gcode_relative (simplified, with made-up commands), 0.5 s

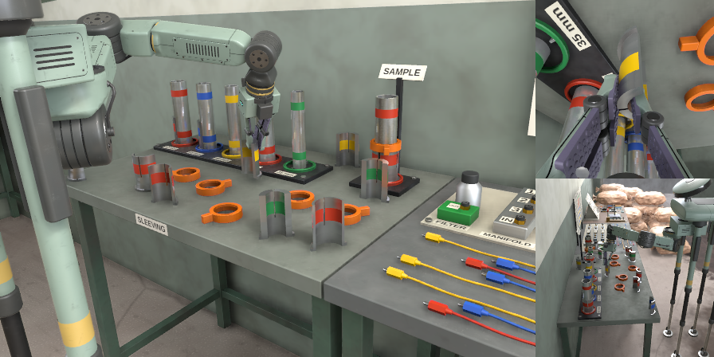R 699 31 93, 21 37 -91, -89 45 -3, 12. Base. Camera -152 -756 412, 71 62 -34, 65 -76 -5

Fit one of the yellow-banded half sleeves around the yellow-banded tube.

G91 G1 X16.7 Y43.4 Z31.9 A1.6 B-2.0 C-33.1 S0.0
